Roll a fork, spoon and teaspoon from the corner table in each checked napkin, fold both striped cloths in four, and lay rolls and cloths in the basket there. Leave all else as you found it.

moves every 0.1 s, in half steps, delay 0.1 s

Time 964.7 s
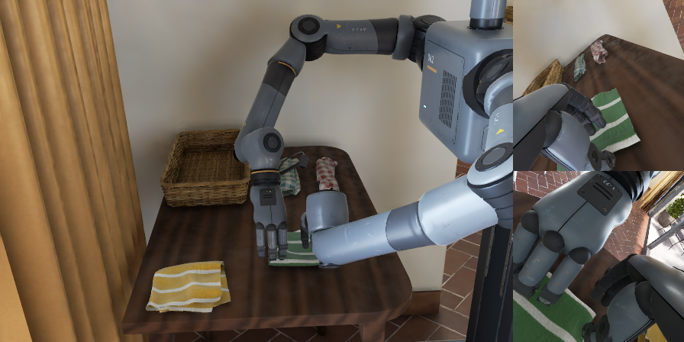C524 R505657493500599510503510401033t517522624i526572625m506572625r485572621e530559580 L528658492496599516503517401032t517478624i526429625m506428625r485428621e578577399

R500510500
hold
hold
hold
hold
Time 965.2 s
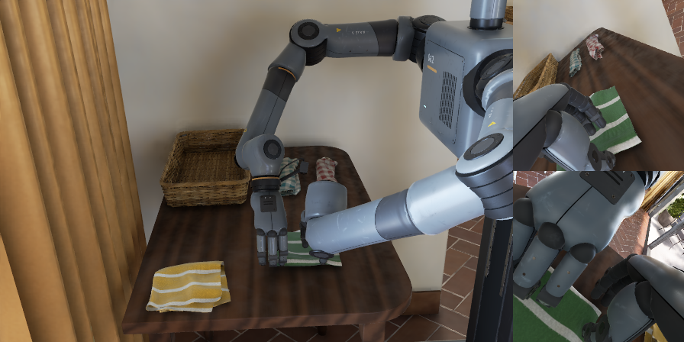C524 R505660493500599510503510401033t517522624i526572625m506572625r485572621e530562580 L528658492496599512503512401032t517478624i526429625m506428625r485428621e574574400

R500498502502500500500
R500498502
hold
hold
hold
R500506500 L500508502
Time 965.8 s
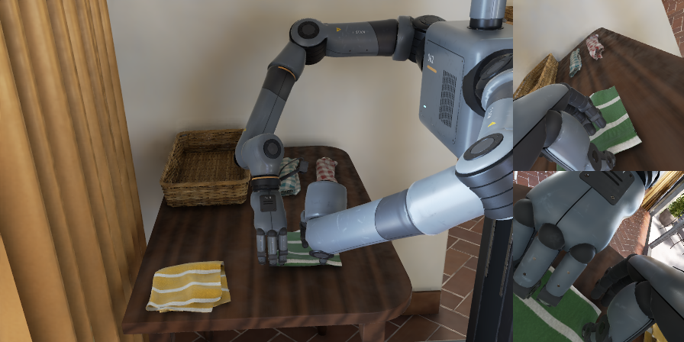C524 R505659493500599511504511401033t517522624i526572625m506572625r485572621e530561579 L528658492496599512503512401032t517478624i526429625m506428625r485428621e575574400

R502514500 L502516502
R504516500 L502518502
R502516498 L502516504
R502516498 L502518504
R502514500 L502518504
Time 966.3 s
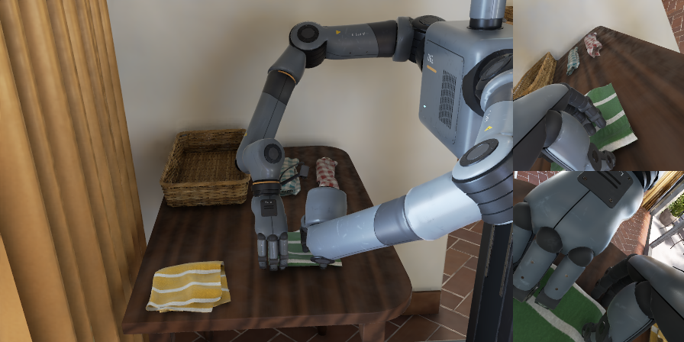C524 R506663493500599511504511401033t517522624i526572625m506572625r485572621e530564579 L529661493496599512503512401032t517478624i526429625m506428625r485428621e574577401

R502512502
R502512502500500500500i500501500 L502514500
Lt501500500
Ri500502500m500501500
Lt501500500
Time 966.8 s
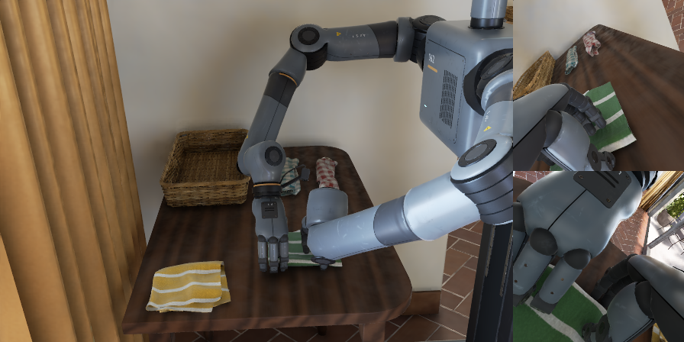C524 R506663493500600510503510400032t517522624i526570624m506571625r485572621e530565579 L529662493496599511504512401033t516478624i526429625m506428625r485428621e573577401

Ri500503501m500501500
Rt500503500i500500501m500498500r500497500 Lt501498500i500503500m500503500r500503500
R501510506t500505500i500497501m500495500r500495500 L500512504t501496500i500505500m500505500r500506500
R501510508t500505500i500496500r500495500 L501512506i500505500m500505500
R501510510t500505500i500495500m500495500r500495500 L501512506i499505500m500505500r501506500
R501512512t500504500i499494500m500495500r500495500 L501514508t501495500i499505500m500505500r501506500
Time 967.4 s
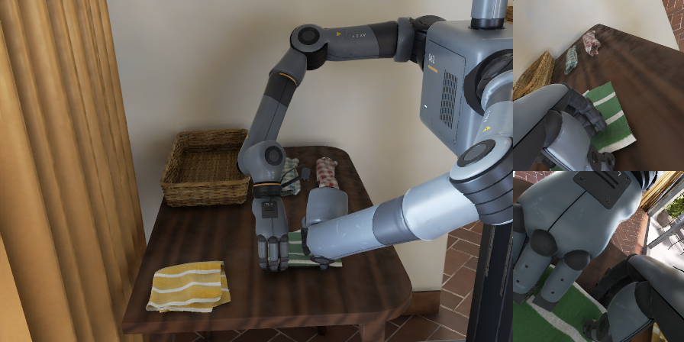C524 R506663493500600509503509400024t517527624i525568625m506566624r486567621e530565579 L529662493496599511504511401029t516479623i525433625m506433625r486433621e573577401

R499510512t500504500m500495500r500495500 L501514510i499506500m500505500r501506500
Rt500504500i499494500m500495500r500495500 Lt501498500i499506500m500505500r501506500
R497510510t500504500i499493500m500495500r500495500 L499514508i499506500m500505500r501506500
Rt500505500i499493499m500495500r500495500 Li499506500m500505500r501506500
Rt500505500i499492499m500495500r500494500 Li499507500m500505500r501506499
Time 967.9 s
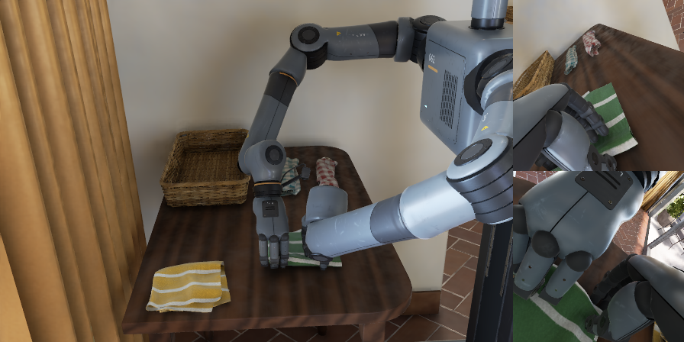C524 R506663494500600510503510401012t517532624i525562625m506559625r486559621e530565580 L529662495496599511504511401025t516483624i524442625m506441625r487443621e572577402

Rt500506500i499493500m500494500r500494500 L500514504i499507500m500505500r501506499
Rt500502499i499493499m500493499r501494500 Li499508499m500505500r501506500
Ri499491499m500498499r501494500 Lm500506500
R497508506i499491499r500495500 L500512504m500506500r500503500
R497506506i499491498 L500510504t501486499i500503499m500502499
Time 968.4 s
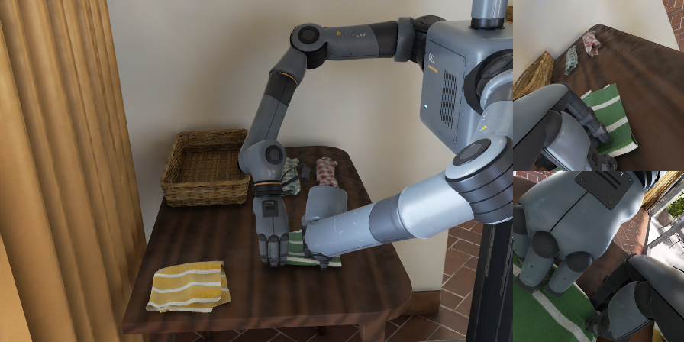C524 R506663494500600510503510401007t516532624i524555626m506556625r487550621e530565580 L529662495496599511504511401016t516483624i524452624m506449625r487452621e572577402

R499504506t502513497i499491497m500494498 L500508502t502473495i499509496m500504497
R498500504t503525491i499487493m500491496 L500506502t504463490i499515493m500507496
R498498502t505534486i499482491m500489495 L500502502502500500500t504468488i499515492m500508495
Rt505531486i499482491 L502502500m500508496
R498498500 Lt504472489m500508497
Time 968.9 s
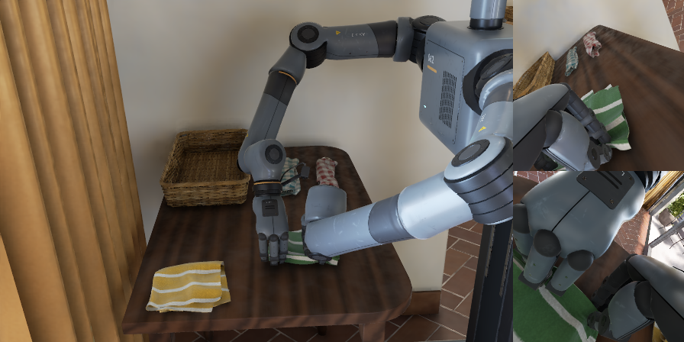C524 R506663495500599511503511401000t516536623i524552625m506554625r487548621e530564581 L529662496496599512503512401000t517469623i523454623m506453623r487452621e572577402

Lm500508497
Rm500489495 L502504498t504472489m500508496
Ri498480491 Lt504471489
hold
Lt504471488
Rt505530486
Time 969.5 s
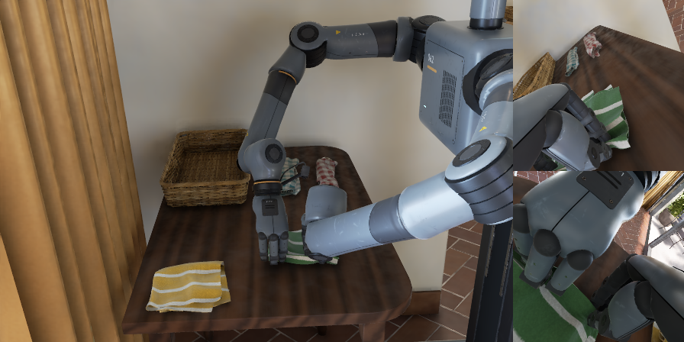C524 R506663495500599511503511401000t516536623i524552625m506554625r487548621e530564581 L529661496496599512503512401000t517468623i523453624m506453624r487452621e572577402

hold
R498500500 L502504500
R498494502 L502498502
R500486504 L502492502
R500482504 L502486504
R500480504 L503482506
R501478506 L500482504
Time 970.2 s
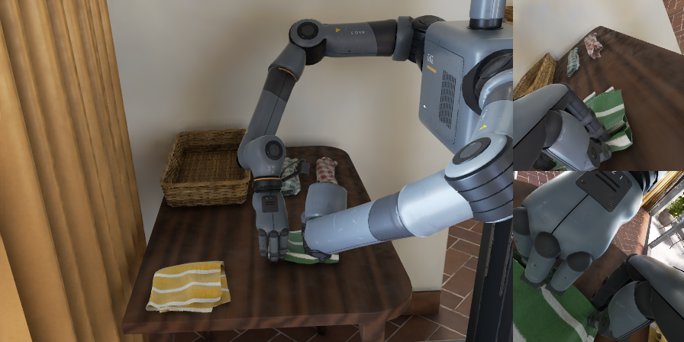C524 R506661495500599511503511401000t516536623i524552625m506554625r487548621e530562582 L529660496496599512503512401000t517468623i523453624m506454624r487452621e572576402

R499480506 L500484504
R500482504 L500484504
R500482504 L500484504
R500488504
R500496502
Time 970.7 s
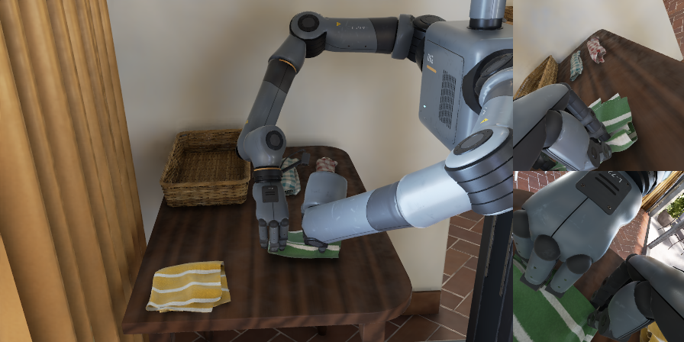C524 R506655497500599510503510401000t516536623i524552625m506554625r487548621e531557584 L529655497496599512503512401000t517468623i523453624m506454624r487452621e572573402

hold
hold
hold
L502502500t503472489i499516492
L502504500t502480493i499508496m500501498r500494501
L500506500t501496499i501491501m500486501r499487501
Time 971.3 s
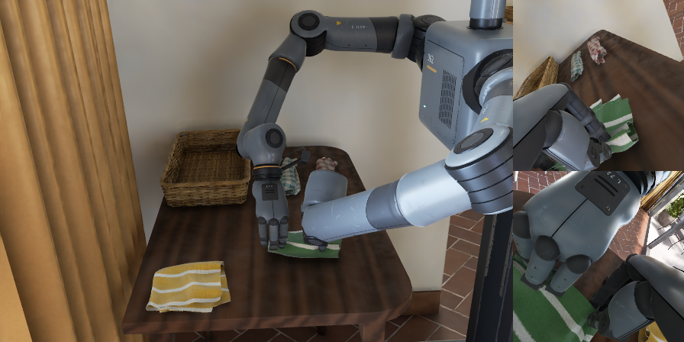C524 R506655497500599511503511401000t516536623i524552625m506554625r487548621e531557584 L529655497496599512503512401000t517467623i523453624m506453624r487452621e572573402

L500506498t500508501i502479501m500481502r499485500
L500506498t500511501i502480500m500485500r498483500
L500504498i501485500m500488500r499490499
L500504500t500504500i501494500m500494500r499494499
L500504500i500499500
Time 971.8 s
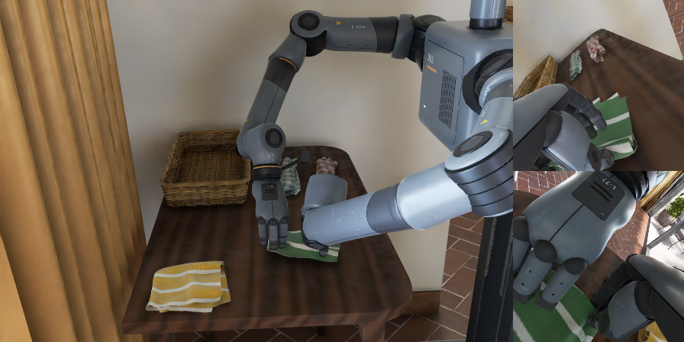C524 R506655497500599510503510401000t516536623i524552625m506554625r487548621e531557584 L529656497496599512503512401028t517476623i526431624m506432624r486432621e572574402

L500504500r500499500
hold
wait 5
L502498500
hold
hold
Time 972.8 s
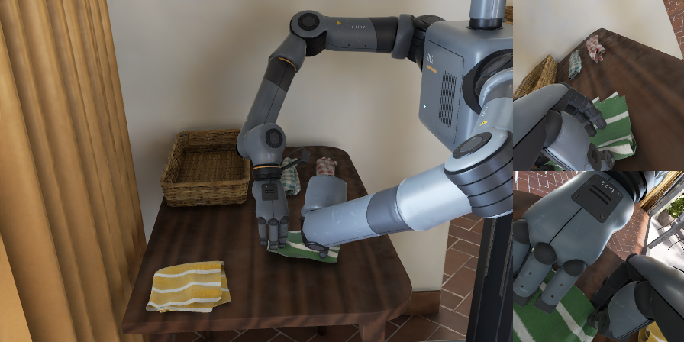C524 R506655497500599511503511401000t516536623i524552625m506554625r487548621e531557584 L529657497496599512503512401029t517476623i526431624m506431625r485430621e572574402

hold
L501500490500504500500
L502500480500506502500
L501500478500506502500
L502502484500506500500
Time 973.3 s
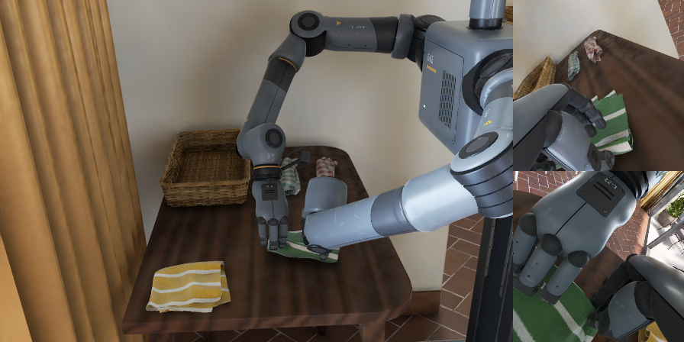C524 R506655497500599510503510401000t516536623i524552625m506554625r487548621e531557584 L529657494495599512500512401029t517476623i526431624m506431625r485430621e573574401

L501504492
L500508498
L500512500
L500514500
L500510500
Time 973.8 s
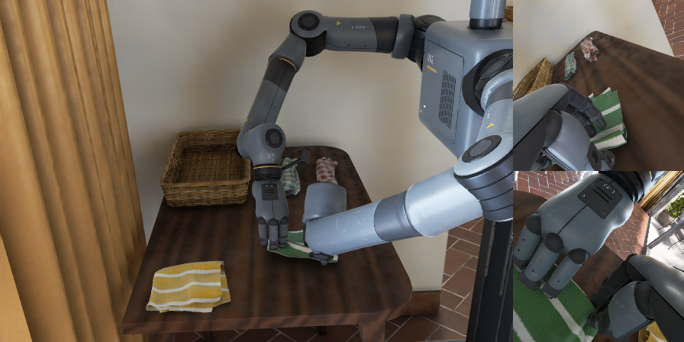C524 R506655497500599510503510401000t516536623i524552625m506554625r487548621e531557584 L529659492496599512498512401029t517476623i526431624m506431625r485430621e574575400

hold
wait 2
Lt500495500i500504500m500505500r500504500
hold
Li500504500m500506499r500505500
Lt500497500i500504500m500506499r500504500
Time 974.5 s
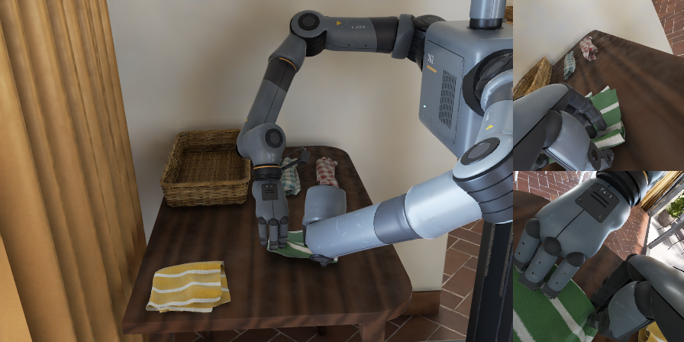C524 R506655497500599511503511401000t516536623i524552625m506554625r487548621e531557584 L529660492496599512498512401022t517473623i525433624m506434625r486433621e574576401

Lt500497500i500504500m500505500r500504500
Lt500497500i500504500m500504500r500505500
Lt500496500i500504500m500504500r500505500
Lt500496500i500504500m500505500r500505500
Lt500496500i500504500r500505500
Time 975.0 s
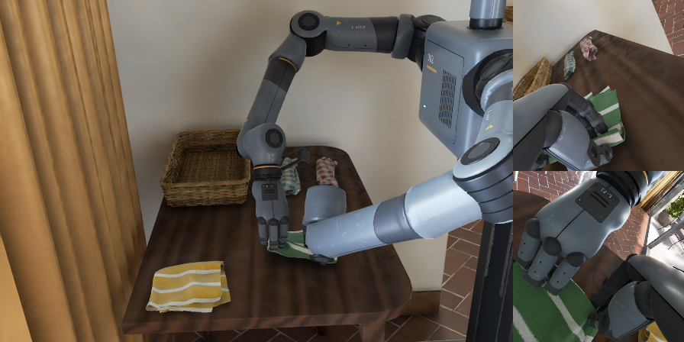C524 R506655497500599511503511401000t516536623i524552625m506554625r487548621e531557584 L529660492496599512498512401011t517468623i525439624m506442624r486440621e574576401

Lt500496500i500504500m500505500r500505500
Lt500496500i500505500m500505500r500505500
Lt500496500i500505500m500505500r500505500
Lt500495500i500505500m500506500r500505500
Lt500493499i499506499r500505500
